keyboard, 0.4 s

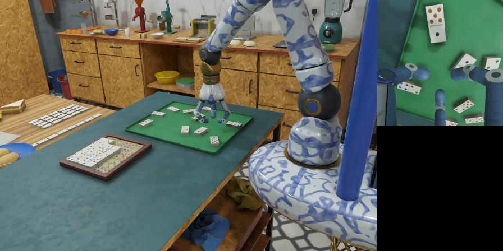R 67 496 1099, 2 100 0, -81 2 59, 39, tips 0 -28 133, 23 14 133, -24 13 133. Base. Camera 546, -2 42 91, 100 5 0

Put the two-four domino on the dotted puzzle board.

> d80 f11 w30 k2 q6 l3 x1
